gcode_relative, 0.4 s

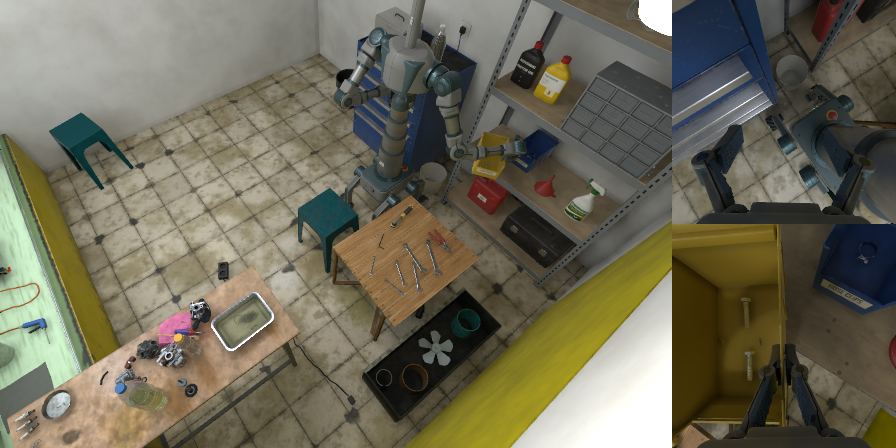R 353 -539 727, 39 30 -87, 52 -85 -6, 2. L 187 122 713, 40 -28 -87, -59 -80 -1, 96. Base. Camera -1325 -1045 2302, 34 42 -84, 77 -64 0

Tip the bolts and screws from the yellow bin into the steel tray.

T1 G91 G1 X-73.4 Y41.4 Z-7.8 A-1.2 B-0.1 C12.6 S0.0
